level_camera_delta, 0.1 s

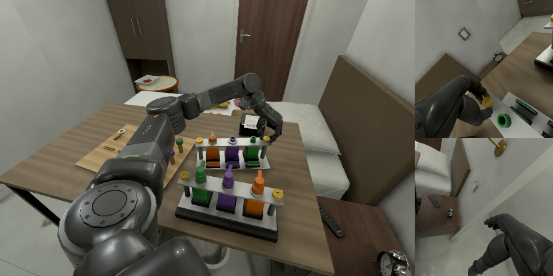R 483 206 -150, 0 100 0, 81 0 59, 96, tips 15 -12 123, 21 106 124, 4 106 125, -13 107 122, -28 104 102. L 221 429 533, 1 100 0, -91 1 41, 17, tips 18 -29 124, 23 -64 126, 5 -57 124, -10 -41 57, -22 -41 51. Base. Head 54 37. Camera 1397, -2 62 78, 100 3 0

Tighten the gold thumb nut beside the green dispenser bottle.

R500500500500500500500t500500500 L499500498500520501485t498474490i498516495m500509496r499499500l500500500 B500500500
